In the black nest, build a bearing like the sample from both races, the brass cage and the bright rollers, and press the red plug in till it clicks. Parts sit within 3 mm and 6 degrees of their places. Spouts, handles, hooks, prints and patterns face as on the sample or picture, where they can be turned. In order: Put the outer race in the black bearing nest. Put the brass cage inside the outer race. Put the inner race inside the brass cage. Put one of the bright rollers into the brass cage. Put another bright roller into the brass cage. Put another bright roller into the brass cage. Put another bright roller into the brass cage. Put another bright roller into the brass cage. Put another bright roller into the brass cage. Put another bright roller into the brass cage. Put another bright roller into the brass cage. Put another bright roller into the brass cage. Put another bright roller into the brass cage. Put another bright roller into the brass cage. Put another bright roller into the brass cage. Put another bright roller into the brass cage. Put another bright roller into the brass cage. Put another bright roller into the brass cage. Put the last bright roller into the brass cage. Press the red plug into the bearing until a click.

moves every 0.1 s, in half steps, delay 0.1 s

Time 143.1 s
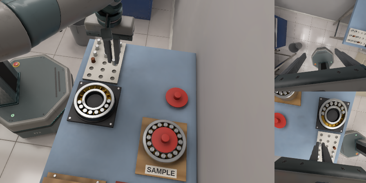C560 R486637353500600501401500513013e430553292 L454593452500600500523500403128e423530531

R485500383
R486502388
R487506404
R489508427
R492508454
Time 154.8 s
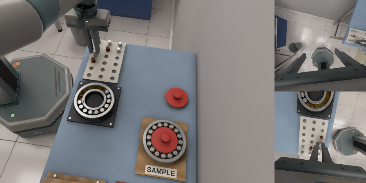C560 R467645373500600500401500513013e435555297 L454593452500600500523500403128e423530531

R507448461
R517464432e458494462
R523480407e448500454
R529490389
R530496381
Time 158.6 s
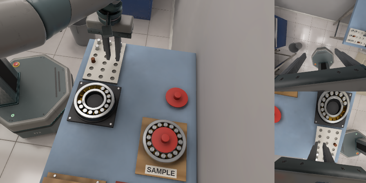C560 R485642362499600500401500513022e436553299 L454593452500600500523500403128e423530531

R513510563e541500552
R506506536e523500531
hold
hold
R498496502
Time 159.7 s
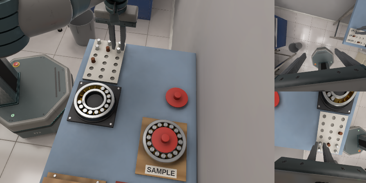C560 R489645378500600500401500513022e445553309 L454593452500600500523500403128e423530531

R498510502
hold
hold
hold
R498498502500500500488
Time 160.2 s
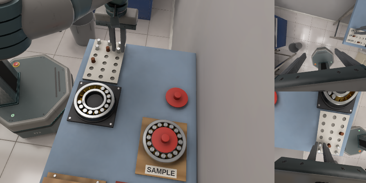C560 R489648378500600500401500513022e445554309 L454593452500600500523500403128e423530531

hold
hold
hold
R498494502500500500497
R498484502500500500505
R495466495
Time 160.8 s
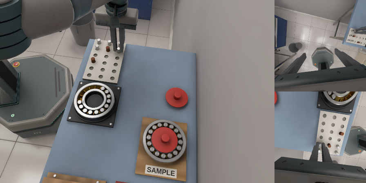C560 R489648378500600500401500513013e445554309 L454593452500600500523500403128e423530531

R491446484
R483440460
R474446432
R464464408
R459480393
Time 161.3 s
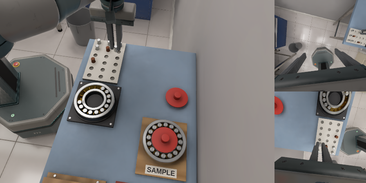C560 R486638370500600500401500513013e440551303 L454593452500600500523500403128e423530531

R456492388e419510420
R456496386e418516426
R458500388498500500500e417516432
R459504391
R464506406
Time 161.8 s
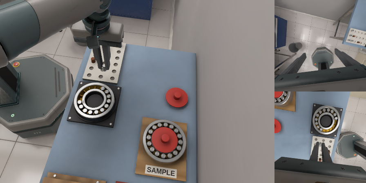C560 R479637349500600501401500513013e422554286 L454593452500600500523500403128e423530531

R471510427
R482508456
R490504480
hold
hold
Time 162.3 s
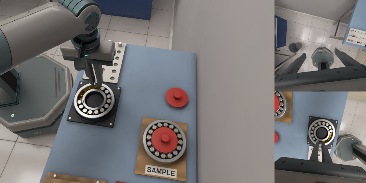C560 R474639334500600500401500513013e411558278 L454593452500600500523500403128e423530531

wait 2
R498504500
R498510500
R498518500
R498522502
R498522502
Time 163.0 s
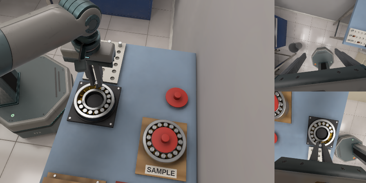C560 R474640334500600500401500513013e411558278 L454593452500600500523500403128e423530531

R498520502
hold
R498506502500500500510
R498500502500500500509
hold
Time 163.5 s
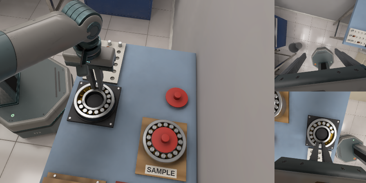C560 R473644334500600500401500513018e411559278 L454593452500600500523500403128e423530531

hold
R498496502
R495490513
R495484530
R491480559
R488480587e549478531
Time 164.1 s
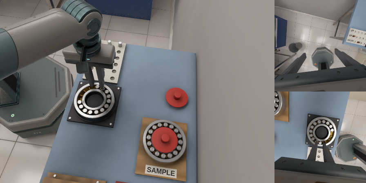C560 R473644336500600500401500513022e412559279 L454593452500600500523500403128e423530531

R484484609e565474545
R482490621e577474557
R481494625e581478566
R481498627
R481506623
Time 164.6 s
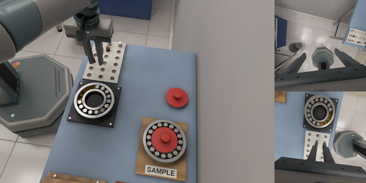C560 R470641359500600500401500513022e425554288 L454593452500600500523500403128e423530531

R483512615
R487516591
R490518565
R493512537
hold
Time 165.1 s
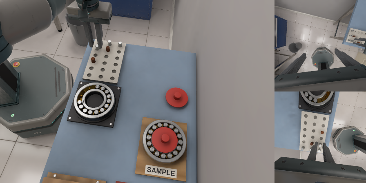C560 R468644379500600499401500513022e439553302 L454593452500600500523500403128e423530531

hold
hold
hold
R500502502
R500508502e506498509
R500514502
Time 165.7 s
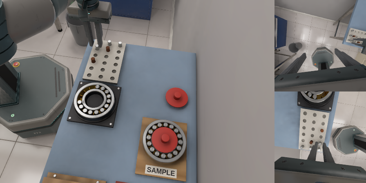C560 R468645380500600500401500513022e441554303 L454593452500600500523500403128e423530531

R498514502
hold
hold
R498500502
R498498502500500500488
hold
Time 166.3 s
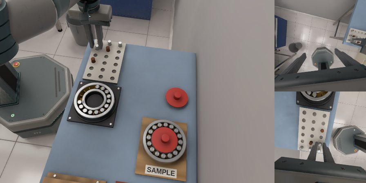C560 R468648380500600500401500513022e441554304 L454593452500600500523500403128e423530531

hold
hold
hold
R498488502500500498496
R498476500
R498456487
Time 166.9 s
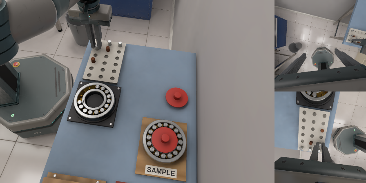C560 R468647381500600500401500513013e441554304 L454593452500600500523500403128e423530531

R499442471
R498444443
R499454416
R500472392
R500486380e418512426
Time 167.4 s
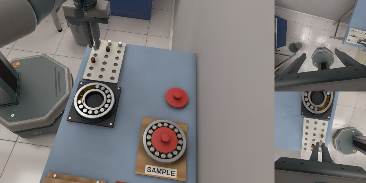C560 R468637370501600501401500513013e434552296 L454593452500600500523500403128e423530531

R501496376
R501498376
R500502380
R498504388
R498508410
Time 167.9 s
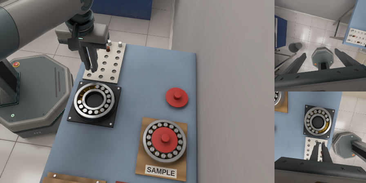C560 R469637345500600501401500513013e416556281 L454593452500600500523500403128e423530531

R497508436
R498506467
R498502487
hold
hold
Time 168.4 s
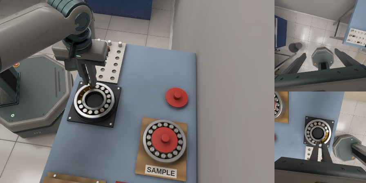C560 R469639334500600500401500513013e407559276 L454593452500600500523500403128e423530531

hold
R498504500
R498510500
R498518500
R498524502
R498524502
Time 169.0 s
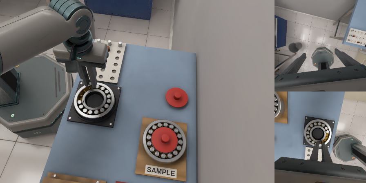C560 R469640334500600500401500513013e407560276 L454593452500600500523500403128e423530531

R498520502
R498512502
R498504502500500500510
R498500502500500500509
hold
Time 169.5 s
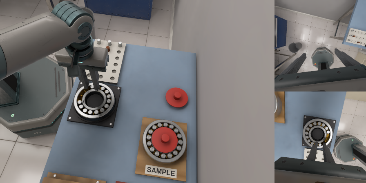C560 R469645334500600500401500513023e408561276 L454593452500600500523500403128e423530531

hold
R498496502
R499492504
R502488511e515490509
R510482532e535482521
R520480559e557474535
R533482587
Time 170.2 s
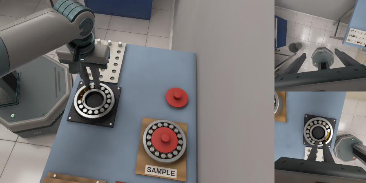C560 R470643337500600500401500513022e409559277 L454593452500600500523500403128e423530531

R541488607
R547492621
R548496627500500500500
R548496627
R548498627e597484601
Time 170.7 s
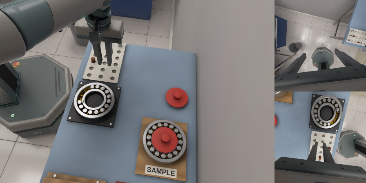C560 R478641356500600500401500514022e428554291 L455593452500600500523500403128e423530531

R545504622e589484604
R544510616
R534516592
R523516565
R512512535
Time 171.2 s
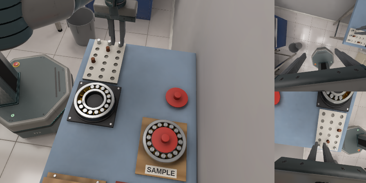C560 R489643382500600500401500513022e446551311 L454594452500600500523500403128e423530531

hold
R499500506
hold
hold
hold
